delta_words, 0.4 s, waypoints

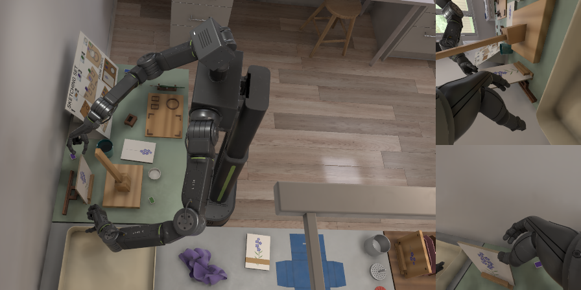R -353 1481 674, 5 67 -74, -100 6 -1, 24, tips 13 21 104, 20 57 105, 5 58 105, -8 34 56, -18 33 50. L -286 1569 421, -74 67 3, -4 0 -100, 72, tips 13 3 105, 19 -81 105, 5 -82 105, -8 -34 55, -18 -32 50. Base. Camera 1712, 13 89 44, 99 -14 0

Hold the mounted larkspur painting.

R down 1 near 1 tipaway 0 close 1t500501500i500500500m500500500r500499500l500500500 L left 45 down 8 away 4 ccw 1 tipright 21t500500500i500500500m500500500l500500500 B500500500
